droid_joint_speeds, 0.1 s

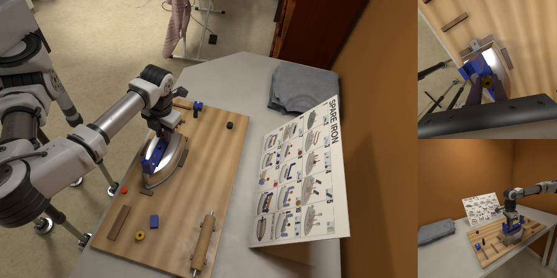R joints 58 99 -84 136 -79 87 2, 566 62 115, 0 1 -100, 97 -25 0, 22. Torso joints 603. Base. Camera 786 -374 752, -10 59 -80, 96 27 7

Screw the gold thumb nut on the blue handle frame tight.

[0.02, 0.20, -0.08, 0.01, 0.07, -0.19, 2.02, 0.87, 0.000, 0.000, 0.000, 0.00]
